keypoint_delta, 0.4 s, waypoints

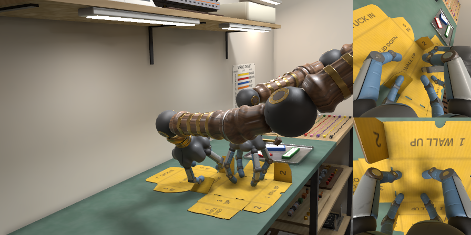R 241 451 1319, 0 100 0, -97 0 -22, 81, tips 0 -50 179, 50 0 179, 0 50 179, -50 1 179. L 86 392 1295, 41 65 64, 35 -76 56, 78, tips 0 49 179, 50 0 179, 0 -49 179, -49 0 179. Base. Camera 472, -1 17 99, 100 3 0

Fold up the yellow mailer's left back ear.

R501512499506500502497500500t500499501i505504502m500501501r497499502 L501524506499491503506490514t500499500i500500500m501499500r500500500 B500500499
